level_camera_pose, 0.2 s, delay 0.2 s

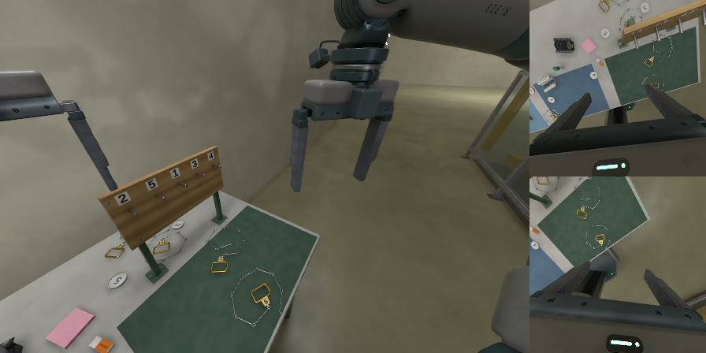R 125 184 286, 0 100 0, 97 0 26, 128. L -313 170 200, 1 100 0, 67 -1 74, 128. Base. Camera 1450, 0 53 85, 100 0 0
R531546322500600500597500526128 L422543300501600500567499574128 B500500500

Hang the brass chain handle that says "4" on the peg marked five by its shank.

L400551300500600500536500593128
